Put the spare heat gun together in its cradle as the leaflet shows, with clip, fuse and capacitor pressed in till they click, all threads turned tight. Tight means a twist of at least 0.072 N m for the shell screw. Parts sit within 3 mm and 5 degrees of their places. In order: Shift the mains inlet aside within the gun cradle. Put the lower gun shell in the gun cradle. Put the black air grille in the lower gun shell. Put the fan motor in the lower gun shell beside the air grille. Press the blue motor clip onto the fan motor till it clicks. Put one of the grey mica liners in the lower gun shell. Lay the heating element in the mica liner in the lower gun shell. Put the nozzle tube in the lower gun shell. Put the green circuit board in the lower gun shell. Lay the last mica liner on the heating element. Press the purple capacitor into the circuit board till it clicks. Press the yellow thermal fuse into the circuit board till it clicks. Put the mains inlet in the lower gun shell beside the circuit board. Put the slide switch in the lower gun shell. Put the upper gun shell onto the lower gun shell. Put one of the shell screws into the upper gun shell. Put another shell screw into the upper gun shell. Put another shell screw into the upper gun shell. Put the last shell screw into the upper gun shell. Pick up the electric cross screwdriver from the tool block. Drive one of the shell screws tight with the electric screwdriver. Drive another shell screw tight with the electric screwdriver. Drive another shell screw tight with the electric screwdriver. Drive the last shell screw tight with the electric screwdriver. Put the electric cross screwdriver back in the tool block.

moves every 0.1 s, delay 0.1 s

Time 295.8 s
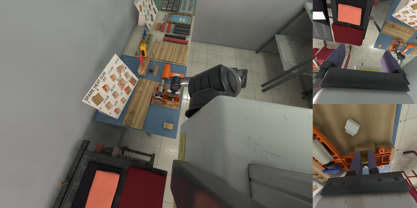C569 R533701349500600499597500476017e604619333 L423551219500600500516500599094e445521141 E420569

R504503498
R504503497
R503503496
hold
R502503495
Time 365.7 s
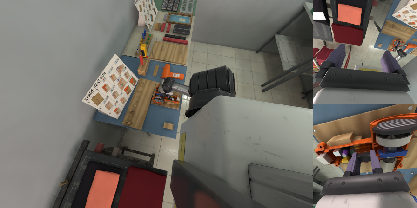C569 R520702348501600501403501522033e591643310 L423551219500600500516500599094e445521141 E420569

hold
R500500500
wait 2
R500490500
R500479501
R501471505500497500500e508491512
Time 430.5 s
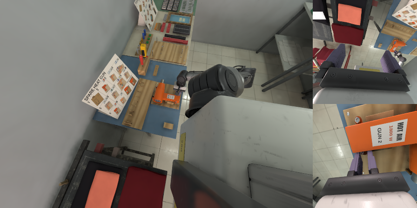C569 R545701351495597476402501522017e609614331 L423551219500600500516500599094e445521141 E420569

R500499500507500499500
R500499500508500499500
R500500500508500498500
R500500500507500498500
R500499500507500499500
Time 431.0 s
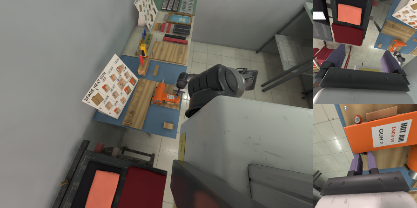C569 R545701351499599490402501522017e611614328 L423551219500600500516500599094e445521141 E420569

hold
hold
hold
R501500500
hold
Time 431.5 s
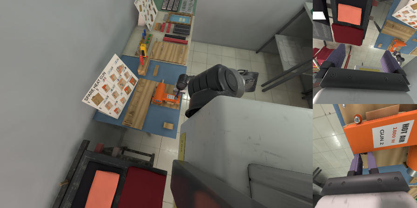C569 R545701351499600496402500522017e611615326 L423551219500600500516500599094e445521141 E420569

hold
hold
hold
R501500500500500500497
hold
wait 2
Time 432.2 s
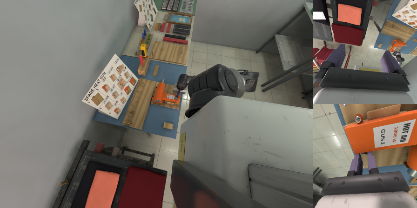C569 R545701351499600496402500522014e612615326 L423551219500600500516500599094e445521141 E420569

R501501499500500499496
hold
R500500500
hold
R501500500
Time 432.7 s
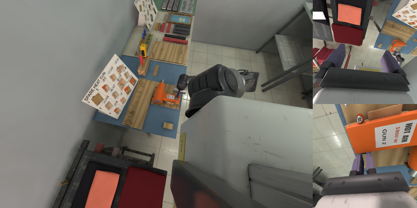C569 R546701351500600496402501522010e612614326 L423551219500600500516500599094e445521141 E420569

hold
hold
R500500500500500500490
hold
hold
hold
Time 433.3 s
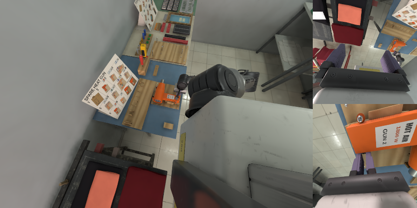C569 R546701351500600496402501522010e612614326 L423551219500600500516500599094e445521141 E420569

hold
hold
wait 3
R501499500e501503494
R501497500e502505490
R500495500e502504490
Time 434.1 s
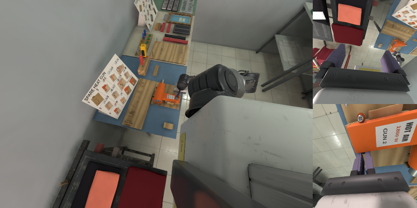C569 R546700351500600496402501522007e612615325 L423551219500600500516500599094e445521141 E420569

R500493501e502503491
R500493501e502504491
R498494500e500505492
R496495501e499506493
R496496502
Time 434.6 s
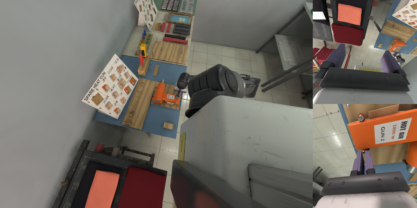C569 R546697351500600496402501522007e613617320 L423551219500600500516500599094e445521141 E420569

R496498502
hold
R498500500
hold
hold
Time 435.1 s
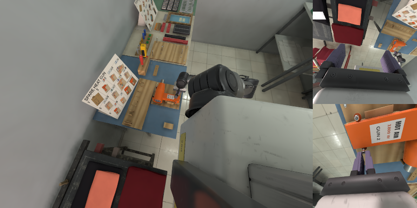C569 R544696352500600496402501522007e612619320 L423551219500600500516500599094e445521141 E420569

hold
R500501501
R499503501
R499504501
R499503500
R500503500
R500503500
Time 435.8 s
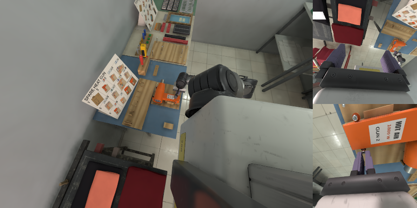C569 R544698352500600496402501522007e611619320 L423551219500600500516500599094e445521141 E420569

R500503500
hold
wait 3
R500501500
R501502500
R501502500
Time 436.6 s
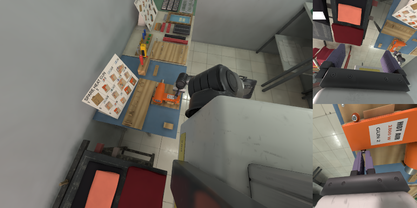C569 R544699352500600496402501522007e611620320 L423551219500600500516500599094e445521141 E420569

hold
R500501500
hold
hold
hold
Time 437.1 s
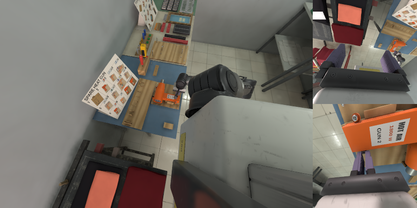C569 R544699352500600496402501522007e610620320 L423551219500600500516500599094e445521141 E420569

R500500500500500501510
R500500500500500501508
R500500500500500500500
hold
hold
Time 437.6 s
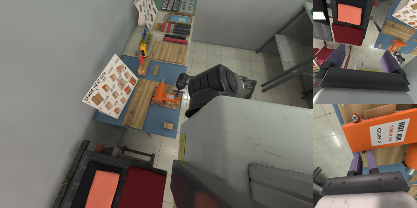C569 R544699352500600496402500522017e611620319 L423551219500600500516500599094e445521141 E420569

hold
hold
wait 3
R500488500
R499474501e506495494
R500460505e505502484
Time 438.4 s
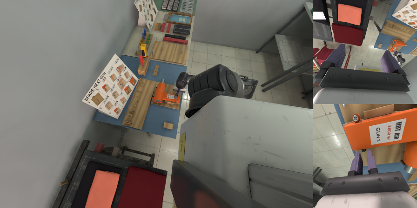C569 R544696352500600496402501522015e611619319 L423551219500600500516500599094e445521141 E420569

R500452507e501509478
R500447509e496514480
R501447510e496510491
R501447511e500498506
R501448511
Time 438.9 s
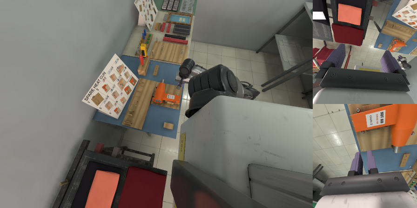C569 R544669357499600496402500522015e612623311 L423551219500600500516500599094e445521141 E420569

R501451510
R500459508
R500470505
R500479504
R500487502
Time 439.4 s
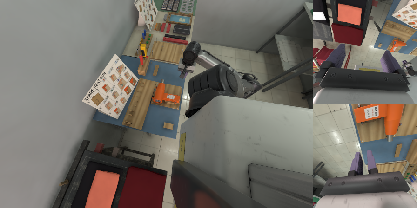C569 R545647361500600496402500522015e613617320 L423551219500600500516500599094e445521141 E420569

R500493502
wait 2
R500500500
hold
B501500500
B509499500
B523499500
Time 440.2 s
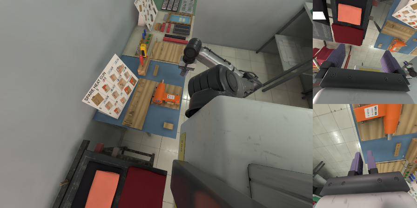C569 R545644362500600496402501522015e613616321 L423551219500600500516500599094e445521141 E420569

B538498500
B549497501
B554498501
B554498500
B548497500
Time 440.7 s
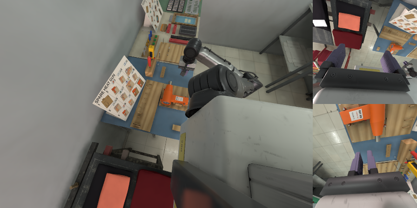C569 R545644362500600496402500522015e613616321 L423551219500600500516500599094e445521141 E420569

B537497500
B521499501
hold
hold
hold
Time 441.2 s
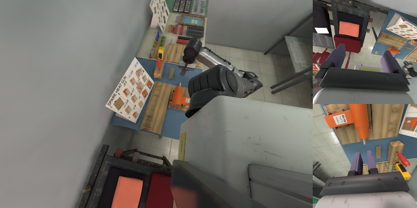C569 R545644362500600496402501522015e613616322 L423551219500600500516500599094e445521142 E420569

hold
hold
hold
hold
R500502500 L500502500
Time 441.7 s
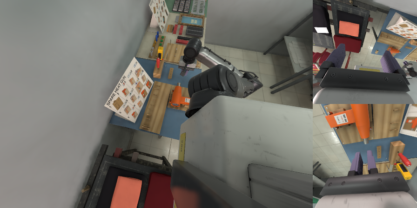C569 R545644362500600496402501522015e613616321 L423551219500600500516500599094e445521141 E420569

R500508500e500508500 L500508500e500508500
R500514500e500515501 L500514500e500515500
R500519500e500520500 L500519500e500520500
R500523500e500521499 L500523500e499521500
R500525500e500522498 L500526500e499522499
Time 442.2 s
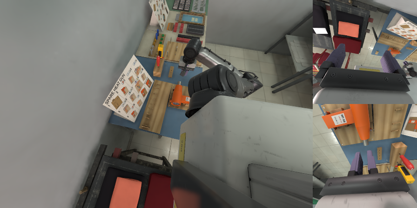C569 R545645362500600496402500522015e613615321 L423552219500600500516500599094e445520141 E420569

R500523499e500521499 L500523500e500521499
R500520500e500520500 L500520500e500520500
R500520500e500520500 L500520500e500521500
R500520500e500520500 L500520500e500521500
R500520500e500520500 L500520500e500520500
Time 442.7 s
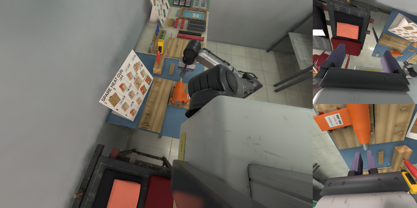C569 R545646362500600496402501522015e613615321 L423553219500600500516500599094e444521141 E420569

R500519500e500519500 L500519500e500519500
R500519500e500519500 L500519500e500519500
R500519500e500519500 L500519500e500519500
R500518500e500519500 L500518500e500519500
R500519500e500519500 L500518500e500519500
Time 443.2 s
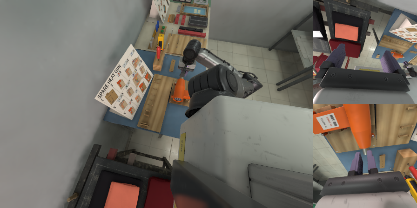C569 R545646362500600496402501522015e613615321 L423553219500600500516500599094e444521141 E420569

R500519500e500519500 L500519500e500519500
R501519500e500519500 L500519500e500519500
R500516500e500519501 L500517500e501518500
R500512500e500517503 L500512500e502516501
R500506500 L500506500
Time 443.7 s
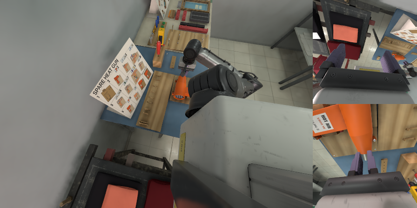C569 R545645362500600496402501522015e613615321 L423552219500600500516500599094e444521141 E420569

hold
hold
hold
hold
hold
E500490
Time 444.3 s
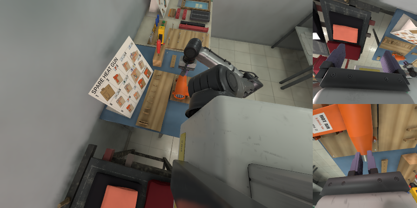C569 R545644362500600496402501522015e613616321 L423551219500600500516500599094e445521141 E420569

E500469
E500451
E500449
E500465
hold
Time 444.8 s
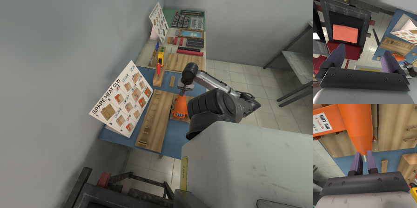C558 R545647359500600496402501522015e613619318 L423554216500600500517500599094e445524138 E420558

hold
hold
hold
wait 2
R498504514500493501529
R495508528499484501500
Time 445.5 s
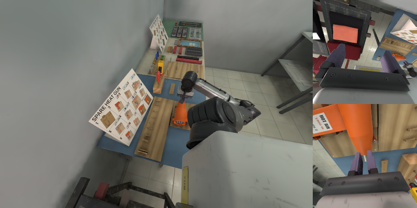C556 R545648358500600496402501522015e613619317 L423555215500600500517500599094e444525138 E420556

R493510541499477501500
R492512549499473502500
R492514551499472503500
R492514552500472503500
R492514553500471503500e475502530
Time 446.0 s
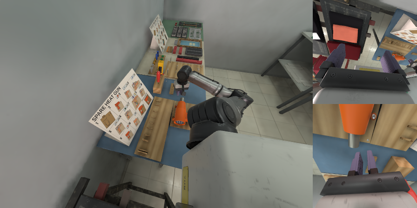C556 R541654380498600493402497480017e607614334 L423555215500600500517500599094e444525138 E420556

R492513552500471503500e472503529
R491514551500471503500
R492514553500471503500
R492514553500471504500
R492513551501472504500
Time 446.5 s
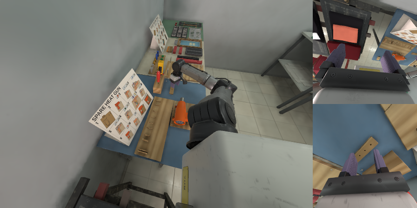C556 R537662408497599490427491432044e592611351 L423555215500600500517500599094e444525138 E420556

R492512546501474504500
R493511540501478503500
R496508530501484502500
R497505520501489501500
R498503512501493501500
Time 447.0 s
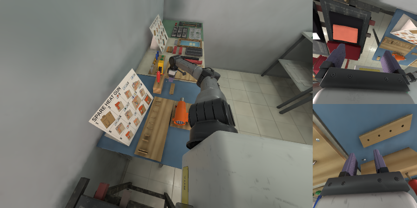C556 R533668431495599489464488408044e573606365 L423555215500600500517500599094e445525138 E420556

R499502507500496501500
hold
hold
hold
hold
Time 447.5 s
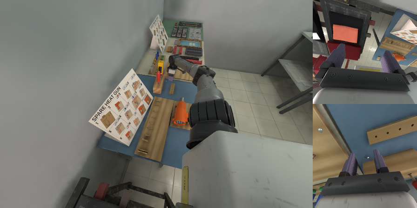C556 R533669435495599488471487405044e568605368 L423555215500600500517500599094e444525138 E420556

hold
R495507501501499500480
R491514502501498500500
R490516503500497500500
R491513503
R493510502500499500500
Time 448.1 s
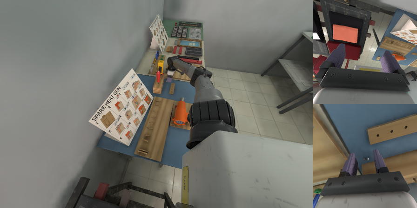C556 R530674436495599489473488404040e563607368 L423555215500600500517500599094e444525138 E420556

R496508500
R497507499
R498505500
hold
hold
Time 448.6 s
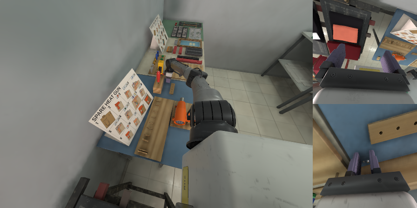C556 R527678436495599488474488404024e559609368 L423555215500600500517500599094e444525138 E420556

R500500500500500500476
hold
hold
hold
hold
hold
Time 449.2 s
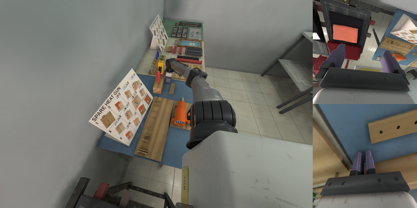C556 R527678436495599489474488404005e559609369 L423555215500600500517500599094e444525138 E420556

hold
hold
R502500499
R504496499500500499500
R509492498
R513491498
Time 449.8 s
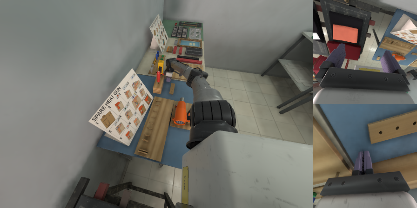C556 R528677436496599489474488404002e560608369 L423555215500600500517500599094e444525138 E420556

R514493497
R512494497
R508496498
R505497499
hold
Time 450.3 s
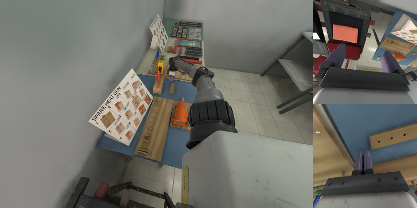C556 R534673435496599489474488404003e567607367 L423555215500600500517500599094e444525138 E420556

hold
hold
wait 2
R497500486
R494499470e530503487
R493500456e537504481
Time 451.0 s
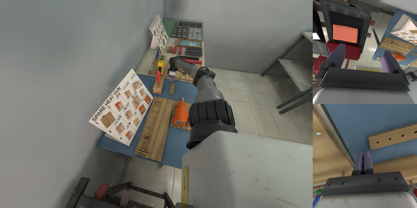C556 R534672432496599489474488404003e570607366 L423555215500600500517500599094e445525138 E420556

R491499449
R490498446
R489498445
R489498445
R489498445e520514476
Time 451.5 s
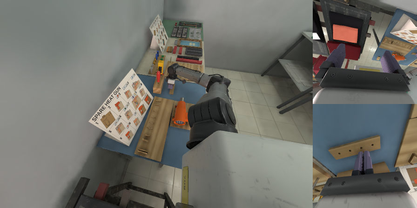C556 R529672406496599489474489404003e588610355 L423555215500600500517500599094e444525138 E420556

R490499445e515521473
R489499446e512518476
R490499451
R492500459
R494504472
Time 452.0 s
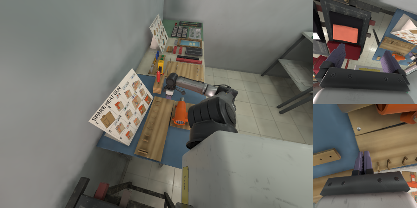C556 R524671377496599489474489404003e597618342 L423555215500600500517500599094e445525138 E420556

R496509484
R498508494500500500500
R500506498
hold
R500501500
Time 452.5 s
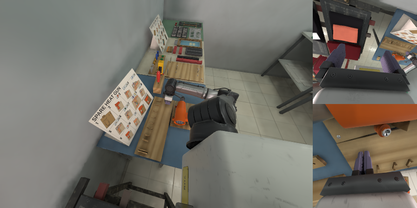C556 R522674368496599489474488404003e598620339 L423555215500600500517500599094e444525138 E420556

hold
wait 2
R500501500
R500503500
R500504500
hold
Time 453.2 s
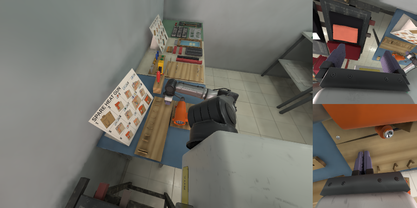C556 R522675368496599489474488404003e598620339 L423555215500600500517500599094e444525138 E420556

R500502500
hold
hold
R500500500
hold
hold
hold
R500500500500500500516
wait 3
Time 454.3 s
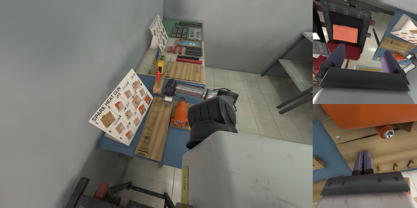C556 R522675368496599489474488404007e598620339 L423555215500600500517500599094e444525138 E420556

hold
hold
hold
hold
R500493500500500500525
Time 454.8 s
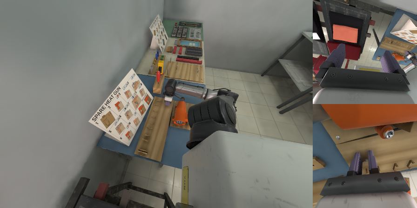C556 R522675368496599489474488404019e598620339 L423555215500600500517500599094e444525138 E420556

R501486499
R501482500
R500482500
R500485500
R500489500
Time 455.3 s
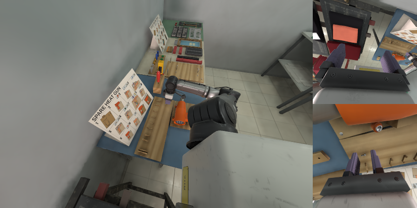C556 R522667368496599489474488404036e599618340 L423555215500600500517500599094e444525138 E420556

R500493500
R500496500
hold
hold
hold
R499500501503507500500
